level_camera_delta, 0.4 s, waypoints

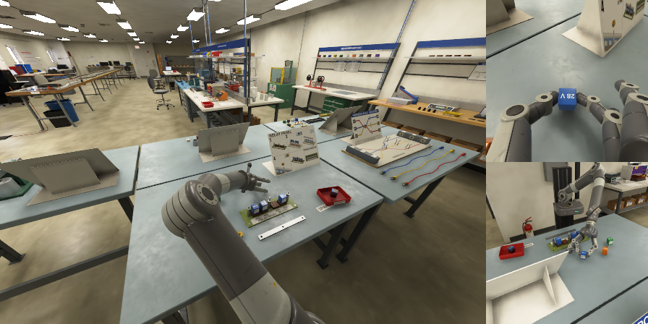R 59 651 787, 31 63 71, 91 2 -41, 27, tips 0 -26 175, 30 95 176, 0 24 178, -30 95 176. Base. Camera 696, 0 54 84, 100 0 0

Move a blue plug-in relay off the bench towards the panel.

R499475501500497500513t500491500i500507496m500509500r500507496 B500500500
